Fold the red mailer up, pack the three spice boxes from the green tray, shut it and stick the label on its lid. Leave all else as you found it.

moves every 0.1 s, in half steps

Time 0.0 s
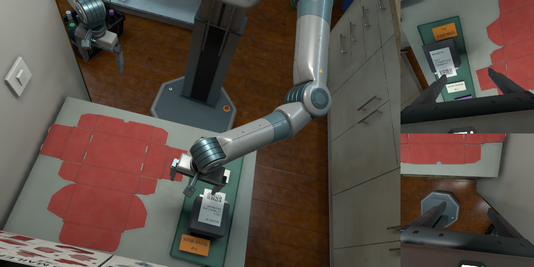C563 R440735429500600500404500529128e393673500 L528729314500600500404500529128e600661360

R501498502 L503498503
B500505495
B502517481
B504533464
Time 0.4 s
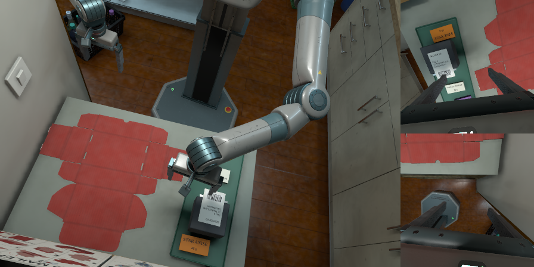C563 R440736432501600500405501532128e396673502 L525729314501600500405501532128e600661358

B507546451
B507553445
L508500497 B507552445
B506544452
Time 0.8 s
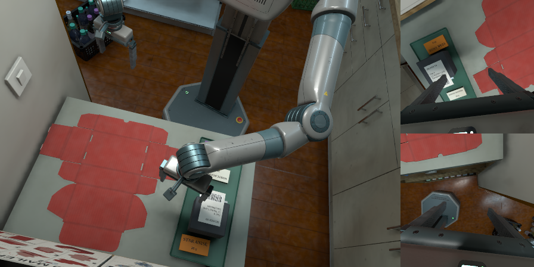C563 R453735439500600500411500547128e418673517 L518730310500600500411500547128e598661343

B505530466
B502513484
R494502505
hold
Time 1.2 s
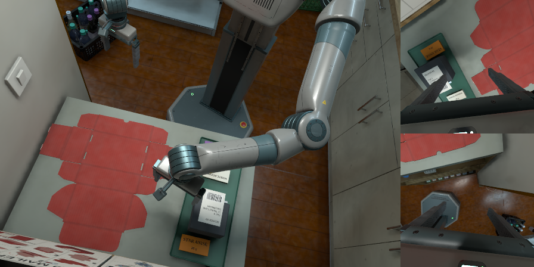C563 R455735442500600500414500550128e427673522 L514730309500600500414500550128e595661337

hold
hold
hold
hold
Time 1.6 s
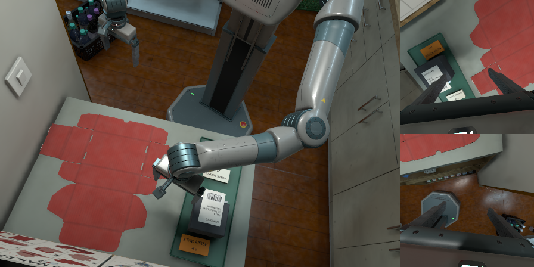C563 R455735442500600500414500550128e426673522 L514729310500600500414500550128e595661337

hold
hold
hold
hold
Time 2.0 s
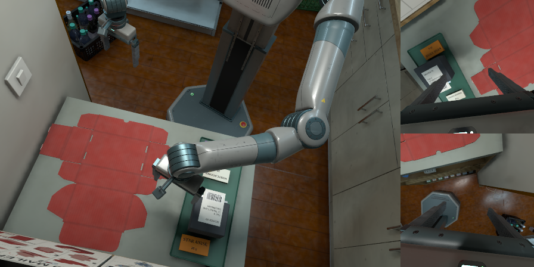C563 R455735442500600500414500550128e426673522 L514730310500600500414500550128e595661337

hold
hold
R517496507502508487500 L484488523502484497500
R530494517503518475460 L466478544503470492460
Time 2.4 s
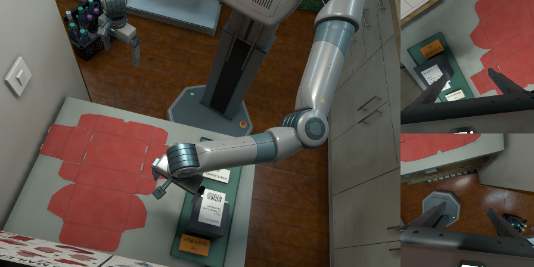C563 R456735443504600501415503552126e426673522 L513729311501600501412500547128e594661337

R540492519504524464460 L443476558498458489460
R543490519507526460460 L435482556492456487460
R549490514507528460460 L434496551484458488460
R552488510507528460460 L437508546477462488460
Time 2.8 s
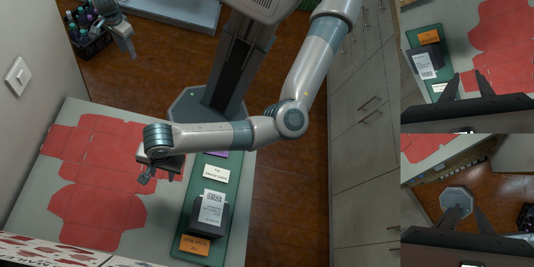C563 R463734445526597502426518565035e426670526 L501727320509600497403509523036e581660342

R555486506508528461460 L447522538470466490460
R556482504509528460468 L454528533463470493466
R558480502509528460500 L461536523458476499500
R556480501508530461500 L466542513456482505500e465524531
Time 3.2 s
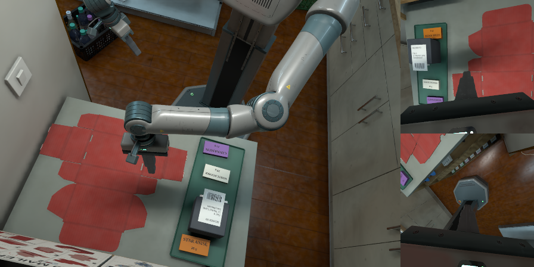C563 R472732446547588501443530577000e427670529 L493732325514597478401515504000e570662349

R554478497510530463500 L476552500456490513500e493532520
R554478494511530464500 L487558488459498519500
R551476490511530464500 L501564478467510528500
R551474488511530464500 L516564472479522532500
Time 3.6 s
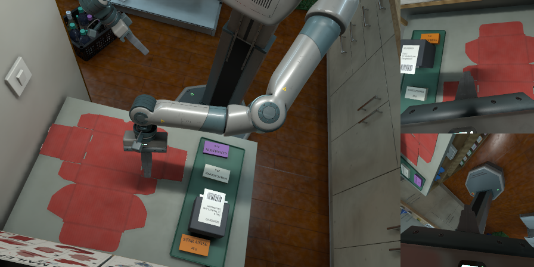C563 R479729445563578497462534586000e428670532 L490741324506591459400507500000e571668350

R548474485514530463500 L536556471495528534500
R546474481514532463500 L550544479509530531500
R541474478515532466500 L557526489523526526500e628514460
R536472477515532466500 L556516501535518520500
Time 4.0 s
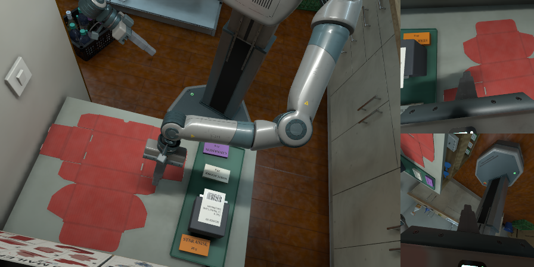C563 R487725442576564490485532594000e430673534 L497749320484591461402489516000e593675344

R533472475515532466500 L548514515542508511500
R530474472515532466500 L538520523543500502500
R525474469516532467500 L524516522532498496500
R520476465516532467500
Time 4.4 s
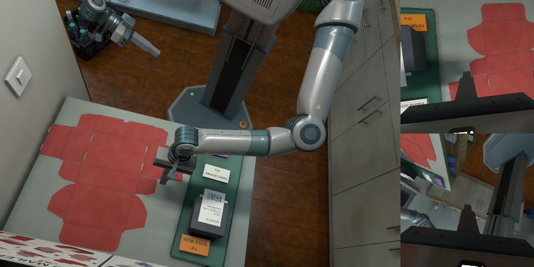C563 R492720437585548479511523597000e433675535 L504753323480597484403482515000e602675342

R517476463518532469500
R514476463518532469500
R511476461518532469500 L504498501
R506478457519532467500
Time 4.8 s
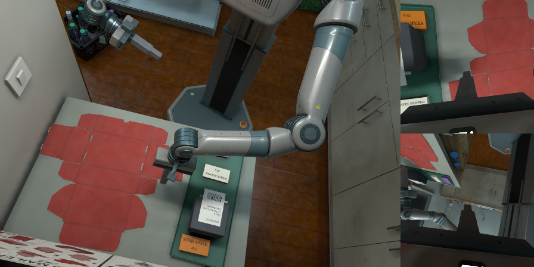C563 R494716430588535467532508594000e435679537 L504753323480597486403482514000e602675342

R500480456521532468500
R498482454521532468500
R494484454520532470500
R491484454520532470500
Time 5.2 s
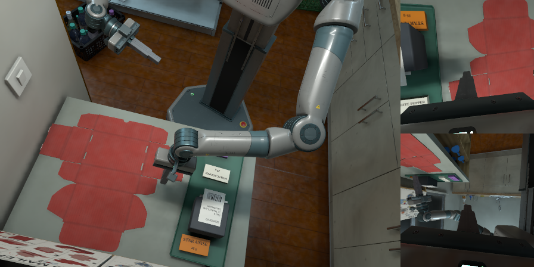C563 R493713422586523455549490587000e438682537 L504753323480597486403482514000e602675342

R486486451520532470500
R484486451521532468500
R480490449521532468500
R476490451521530468500
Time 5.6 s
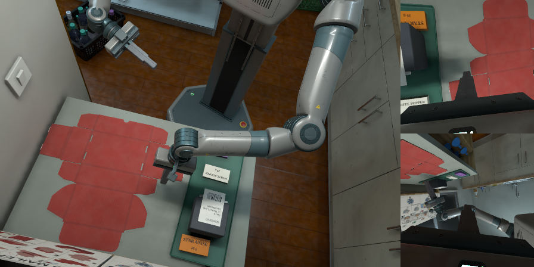C563 R489712414580515442560470574000e440685537 L504753323480597486403482514000e602675342

R475492450519530467500
R472494450519530467500
R470496449519530467500
R466498448522530466500
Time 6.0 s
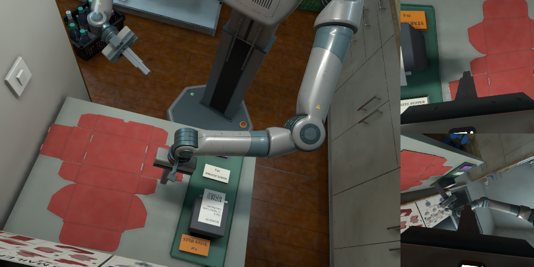C563 R484711405571507430563450559000e443689536 L504753323480597486403482514000e602675342

R466498448520530465500
R462500450520528465500
R460502449519528467500
R458504449517528466500
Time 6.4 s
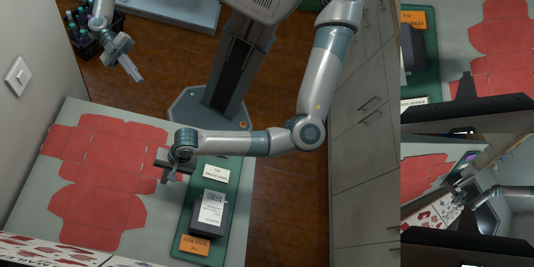C563 R478711397560503420559431542000e444692534 L504753323480597486403482514000e602675342

R458506449519528464500
R455506450519528464500
R453508449519528464500
R453510449517528463500
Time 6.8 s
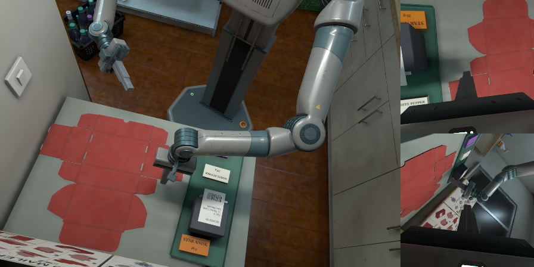C563 R471713389549501413550418527000e446695531 L504753323480597486403482514000e602675342

R452512450517528463500
R452514450517528463500
R451516452517528463500
R451516452515528462500
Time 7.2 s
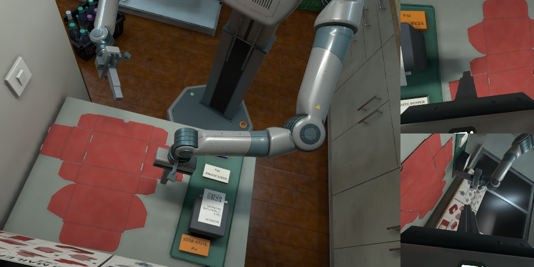C563 R461716380533501405532406510000e447698527 L504753323480597486403482514000e602675342

R448518450514528463500
R448520450514528463500
R448522450514528463500
R448522452514528463500
